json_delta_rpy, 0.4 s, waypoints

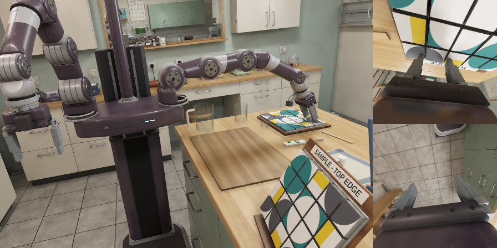R 424 -242 232, 0 0 -100, 0 100 0, 94. L 73 853 40, 0 40 -92, -100 -1 -1, 55. Base. Camera 1134 22 515, -92 18 -35, 23 97 -9

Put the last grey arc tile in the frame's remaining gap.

{"right": {"position": {"x": 0.0, "y": -0.1, "z": -0.1}}, "left": {"position": {"x": 0.7, "y": 0.0, "z": 6.4}, "grip": 0.57}, "base": {"forward": 0.1, "left": -0.1, "turn_left": 0.0}}
